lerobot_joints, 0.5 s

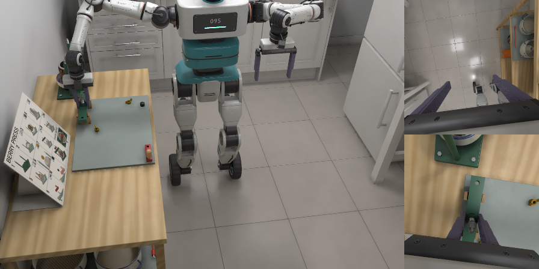R joints 37 111 -72 93 -72 58 160, 232 -642 72, -1 0 -100, 0 100 0, 36. L joints 114 34 -92 83 -71 103 -129, 492 180 334, 0 0 -100, 0 -100 0, 128. Torso joints 383. Base. Camera 1966 -373 1354, -74 13 -66, 16 99 1
{"right_j1.pos": 37.0, "right_j2.pos": 111.2, "right_j3.pos": -71.7, "right_j4.pos": 93.4, "right_j5.pos": -72.3, "right_j6.pos": 58.1, "right_j7.pos": 160.4, "right_grip.pos": 28, "left_j1.pos": 114.2, "left_j2.pos": 33.7, "left_j3.pos": -92.2, "left_j4.pos": 83.2, "left_j5.pos": -71.1, "left_j6.pos": 103.3, "left_j7.pos": -128.6, "left_grip.pos": 100, "t1.pos": 383.4, "forward.pos": 0.0, "left.pos": 0.0, "turn_left.pos": 0.0}

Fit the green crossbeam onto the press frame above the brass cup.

{"right_j1.pos": 40.8, "right_j2.pos": 119.9, "right_j3.pos": -63.5, "right_j4.pos": 95.7, "right_j5.pos": -68.5, "right_j6.pos": 70.8, "right_j7.pos": 158.0, "right_grip.pos": 16, "left_j1.pos": 114.2, "left_j2.pos": 33.9, "left_j3.pos": -92.2, "left_j4.pos": 83.5, "left_j5.pos": -71.1, "left_j6.pos": 103.2, "left_j7.pos": -128.5, "left_grip.pos": 100, "t1.pos": 384.6, "forward.pos": -0.1, "left.pos": 0.0, "turn_left.pos": 0.0}
